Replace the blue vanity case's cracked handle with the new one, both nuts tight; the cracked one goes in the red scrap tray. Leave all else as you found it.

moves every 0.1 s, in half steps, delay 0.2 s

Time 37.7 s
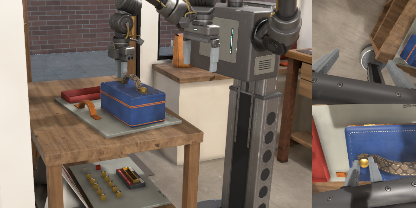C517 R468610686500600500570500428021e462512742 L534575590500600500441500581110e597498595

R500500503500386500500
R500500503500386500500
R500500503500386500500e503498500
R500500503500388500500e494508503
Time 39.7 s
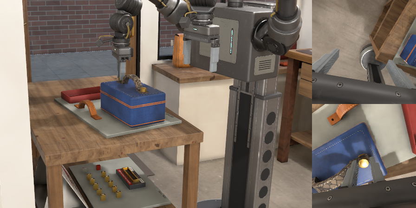C517 R468610686500600500472500596027e464510742 L534575590500600500441500581110e597498596

R500500500500610500500
R500500500500612500500
R500500500500614500500
R501502501500614500500e491512503
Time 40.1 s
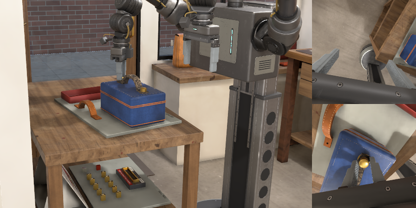C517 R468610686500600500530500595027e462512742 L534575590500600500441500581110e597498596

R500500500500614500500
R500500500500612500500
R500500500500612500500
R500500500500612500500e493512501
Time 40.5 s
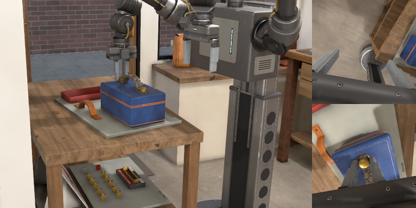C517 R468610686500600500595500531027e460516743 L534575590500600500441500581110e597498595

R500500500500614500500
R500500500500614500500
R501500501500614500500
R501500501500614500500e496510498
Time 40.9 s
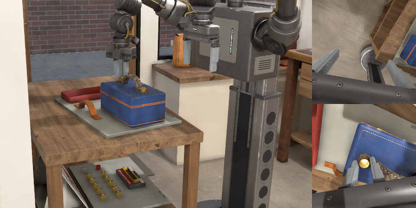C517 R468610686500600500587500451027e458519743 L534575590500600500441500581110e597498595

R500500500500614500500e503496497
R500500500500614500500e506490497
R500498500500614500500
R500500500500612500500
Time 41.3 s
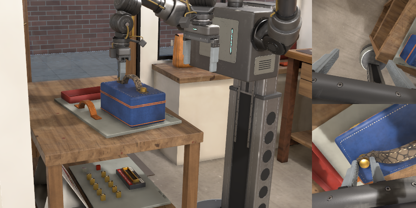C517 R468610686500600500522500402027e457521743 L534575590500600500441500581110e597498595

R500500500500612500500e503494500
R499500501500614500500e507488499
R501498501500614500500
R501500501500612500500
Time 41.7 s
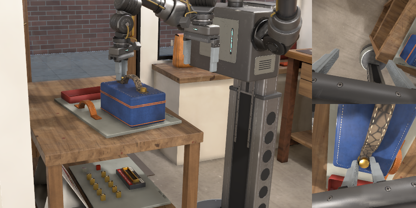C517 R468610686500600500442500419027e457521743 L534575590500600500441500581110e597498595

R500500500500596500500e500498500
R500500500500578500500e507484499
R500500500500546500500
hold
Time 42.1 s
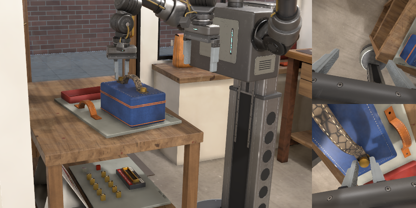C517 R468610686500600500401500485027e457521743 L534575590500600500441500581110e597498596

hold
hold
hold
hold
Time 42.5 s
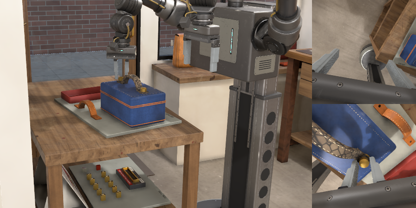C517 R468610686500600500400500505027e457520743 L535575590500600500441500581110e597498595

R500500500500496500487
R500500500500486500500
R501500501500466500500
R501498501500446500500e506488500
